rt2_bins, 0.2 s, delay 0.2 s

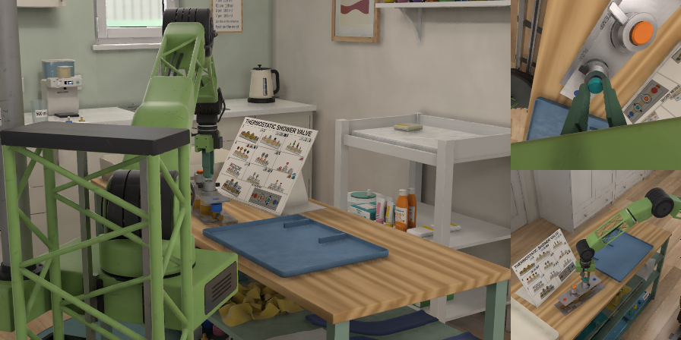R 1038 324 126, 0 -1 -100, 100 7 0, 22. Base. Camera -1102 -655 628, 91 35 -20, 36 -93 0

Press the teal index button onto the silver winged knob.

0 128 128 125 128 128 128 222 128 128 128
